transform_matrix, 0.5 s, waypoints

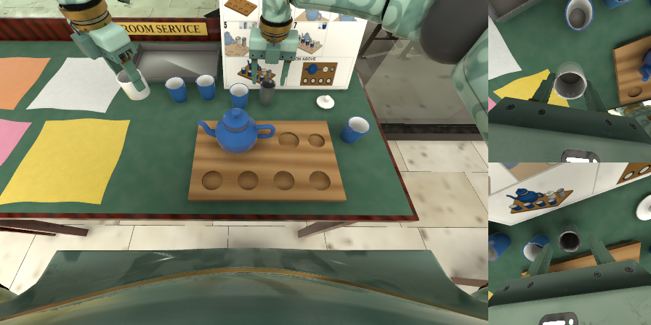R 615 -70 910, 0 -1 -100, -9 -100 1, 68. L 539 271 969, -1 1 -100, -57 -82 0, 54. Base. Head 0 63. Camera 164 0 1270, 45 0 -89, 0 -100 0
right matrix: 0.996 -0.093 -0.002 0.615 -0.093 -0.996 -0.008 -0.070 -0.001 0.008 -1.000 0.910; gripper: 0.068
left matrix: 0.819 -0.574 -0.009 0.539 -0.574 -0.819 0.006 0.271 -0.011 0.000 -1.000 0.969; gripper: 0.054
base: 0.000 0.000 0.000
head: -0.001 1.099

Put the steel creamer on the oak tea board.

right matrix: 0.996 -0.084 -0.003 0.614 -0.084 -0.996 -0.008 -0.070 -0.003 0.009 -1.000 0.878
left matrix: 0.819 -0.574 -0.009 0.539 -0.574 -0.819 0.006 0.271 -0.011 0.000 -1.000 0.970; gripper: 0.050
